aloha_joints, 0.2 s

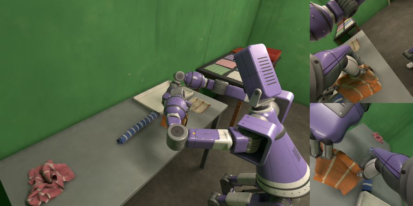R joints 115 8 -68 52 100 -78 -49, 604 63 978, 0 0 -100, -1 100 0, 0, tips 15 37 125, 21 51 126, 5 51 125, -13 47 121. L joints 115 44 -76 105 107 -69 -31, 472 57 979, 0 1 -100, -1 100 1, 0, tips 15 -37 125, 22 -50 126, 5 -52 126, -13 -47 121. Torso joints 374. Base. Camera 18 922 1702, 53 -64 -56, -75 -66 5
[2.006, 0.772, -1.321, 1.829, 1.869, -1.208, -0.542, 0.00, 0.015, -0.037, 0.125, 0.022, -0.050, 0.126, 0.005, -0.052, 0.126, -0.013, -0.047, 0.121, 2.010, 0.134, -1.193, 0.906, 1.751, -1.363, -0.855, 0.00, 0.015, 0.037, 0.125, 0.021, 0.051, 0.126, 0.005, 0.051, 0.125, -0.013, 0.047, 0.121, 0.374, 0.000, 0.000, 0.000]

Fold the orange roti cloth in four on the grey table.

[2.038, 0.764, -1.299, 1.818, 1.895, -1.244, -0.526, 0.00, 0.020, -0.071, 0.108, 0.018, -0.031, 0.116, 0.005, -0.041, 0.120, -0.013, -0.047, 0.121, 2.048, 0.128, -1.197, 0.890, 1.775, -1.385, -0.847, 0.01, 0.019, 0.072, 0.108, 0.019, 0.031, 0.116, 0.005, 0.041, 0.120, -0.013, 0.047, 0.121, 0.375, 0.000, 0.000, 0.000]
